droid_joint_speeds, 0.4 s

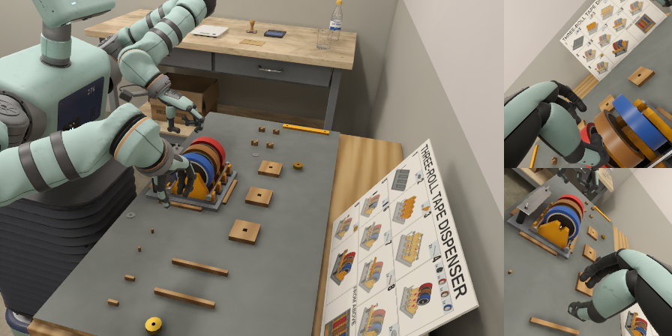R joints 80 88 -45 105 145 -84 -10, 511 -252 173, 0 0 -100, 32 95 0, 31, tips 12 18 104, 20 61 105, 5 61 105. L joints 138 45 -91 134 100 -104 156, 435 -2 169, 22 -5 -97, -97 -1 -22, 24, tips 13 -15 90, 14 -65 92, 5 -37 62. Torso joints 133. Base. Camera 777 -789 621, -18 82 -54, 97 25 5

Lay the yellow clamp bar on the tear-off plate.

[0.00, 0.00, 0.00, 0.00, 0.00, 0.00, 0.00, 0.62, 0.000, 0.000, 0.000, 0.000, 0.000, 0.000, 0.000, 0.000, 0.000, 0.00, 0.00, 0.00, 0.00, 0.00, 0.00, 0.00, 0.06, 0.004, 0.060, 0.030, 0.010, -0.061, 0.029, -0.001, -0.118, 0.109, 0.000, 0.000, 0.000, 0.000]
